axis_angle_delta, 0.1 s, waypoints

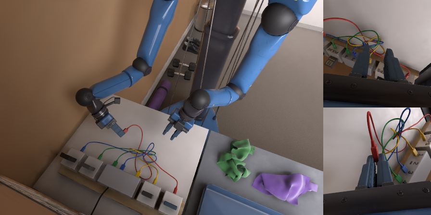R 565 -174 861, -1 63 -77, 38 72 58, 9. L 474 26 897, 42 -29 -86, -1 95 -33, 30. Base. Camera 841 174 1656, -51 -27 -82, -50 87 3

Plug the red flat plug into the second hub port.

right position: 0.9 2.4 0.2; rotation: 0.54 -0.46 0.70 14.2; gripper: 0.0
left position: 2.8 -5.4 -0.3; rotation: -0.95 0.03 0.32 7.8
base: 0.0 0.0 0.0
